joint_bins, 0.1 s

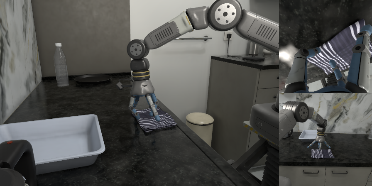R joints 27 56 62 3 67 142, 451 -209 853, -7 8 -99, -98 -18 5, 36, tips 0 -26 123, 96 0 108, 0 24 123, -96 0 109. Torso joints 184. Camera 636 452 1134, -23 -93 -28, -97 25 -1

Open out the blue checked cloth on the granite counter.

129 126 131 124 121 131 70 128 128 128 128 128 128 128 128 128 128 128 128 128
